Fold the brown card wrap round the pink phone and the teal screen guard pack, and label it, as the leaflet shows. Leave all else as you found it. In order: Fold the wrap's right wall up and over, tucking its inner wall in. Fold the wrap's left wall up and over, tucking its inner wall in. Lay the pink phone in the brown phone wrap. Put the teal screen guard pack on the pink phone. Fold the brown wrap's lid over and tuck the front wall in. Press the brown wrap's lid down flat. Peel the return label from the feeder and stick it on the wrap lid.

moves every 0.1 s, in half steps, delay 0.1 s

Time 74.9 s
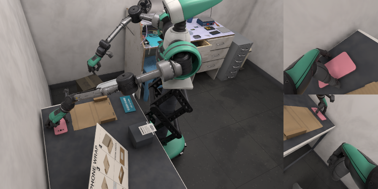C544 R430728531500600500424500435000t521544580i517547624m506543575r490541566l478538559e497644606 L389746429498600499591503541092t515507625i523400626m506401625r490460566l479461560e491666437

hold
Lt500496500i500504500m500505501
L506508500t500491500i500509500m500510501
L506506500t500488500i500511500m500513501
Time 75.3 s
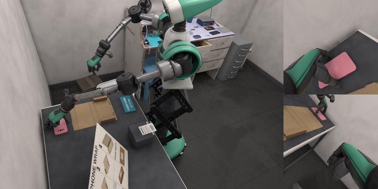C544 R430728531500600500424500435000t521544580i517547624m506543575r490541566l478538559e497644606 L389746429497600499591503541087t515505624i523404626m506402625r490460566l479461560e491665436

Lt500488500i500510500
L506508502501500496500t500498500i500503499m500512500
Lt500503500i500503500m500511500
Lt500496500i500499500m500501500
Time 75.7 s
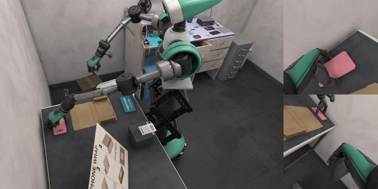C544 R430728531500600500424500435000t521544580i517547624m506543575r490541566l478538559e497644606 L389746429498600499591503541073t515498624i523412625m506409625r490460566l479461560e491665436

L506508502t501488500i500504500m500502500r500500498l500500498
Lt501480500i500508500m500505500r500500497l501500497
Lt501479500i500509500m500507500
Lt501481499i500510500m500509500r500500497l501499497
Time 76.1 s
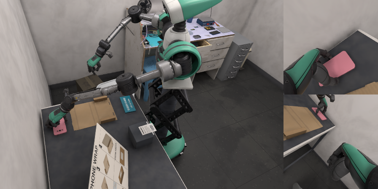C544 R430728531500600500424500435000t521544580i517547624m506543575r490541566l478538559e497644606 L389746429498600499591502541069t515495625i524413625m506409625r490460564l479461557e491665436

Li499511500r500500497
Lt501482499i499512500l500500498
Lt501482499r500500497l500500498
hold
Lr500499497l500499498
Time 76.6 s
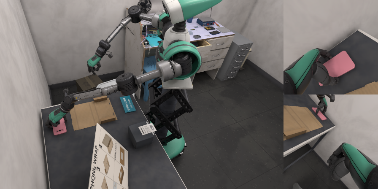C544 R430728531500600500424500435000t521544580i517547624m506543575r490541566l478538559e497644606 L389746429498600499591502541067t515494624i524413626m506411625r490460560l479460554e491665436

L504504501
L504496501
L502486501i499513499r500499498l500499498
L502472501
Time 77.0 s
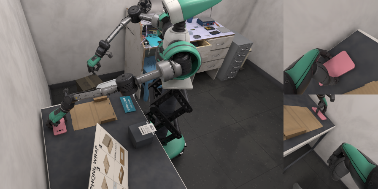C544 R430728531500600500424500435000t521544580i517547624m506543575r490541566l478538559e497644606 L389745429499600499591501541067t515493624i524412626m506411625r490459558l479459552e491664433

L500458500
L502450501t502482499r499499499
L500442500
L500436500e503456467
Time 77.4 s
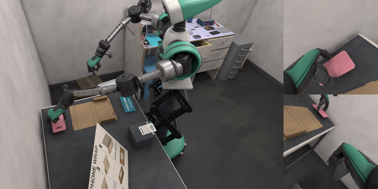C544 R430728531500600500424500435000t521544580i517547624m506543575r490541566l478538559e497644606 L389735429499600499591501541067t515494625i524413625m506412625r490458556l478459551e492657425

L500444500e502462475
L500468500e502480488
Le501496498
hold
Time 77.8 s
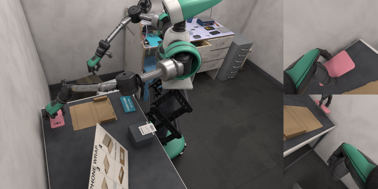C544 R430728531500600500424500435000t521544580i517547624m506543575r490541566l478538559e497644606 L389728429499600499591501541067t515494625i524413625m506412625r490458556l478459551e492652422

hold
L540502520500502500500
L580504543
L601506552500502500500e536472432
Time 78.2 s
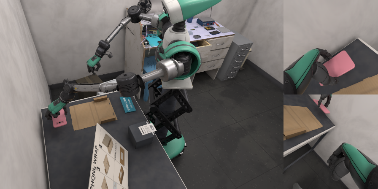C544 R429728531500600500424500435000t521544580i517547624m506543575r490541566l478538559e497644606 L397729434499600499592502540067t515494625i524413625m506412625r490458556l478459551e495650414

L602506554501502498500e533478448
L600506554501504498500e530486457
L600508554e527494465
L600508554501502498500e525498471
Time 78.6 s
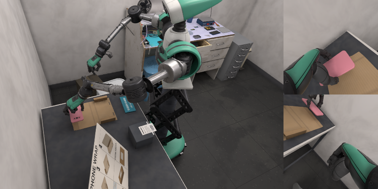C544 R430728531500600500424500435000t521544580i517547624m506543575r490541566l478538559e497644606 L418731445498600499592502538067t515494625i524413625m506412625r490458556l478459551e502646404

L600508554501502496500e520500477
L600506554e517502482
L600506554501504498500e512506489
L600508554e509510493
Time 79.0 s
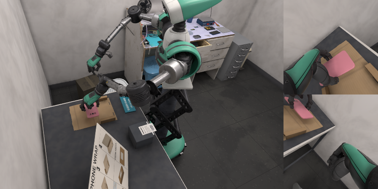C544 R430728531500600500424500435000t521544580i517547624m506543575r490541566l478538559e497644606 L440732456499600499593501537067t515494625i524413625m506412625r490458556l478459551e506647400

L595508550501502498500e502510501
L563506532
hold
hold
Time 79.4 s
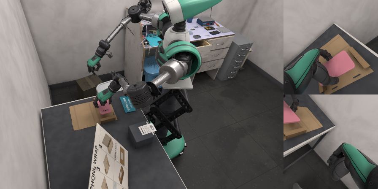C544 R430728531500600500424500435000t521544580i517547624m506543575r490541566l478538559e497644606 L453734463499600500593501536067t515494625i524413625m506412625r490458556l478459551e506648400

L500500500
hold
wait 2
L502498501
hold
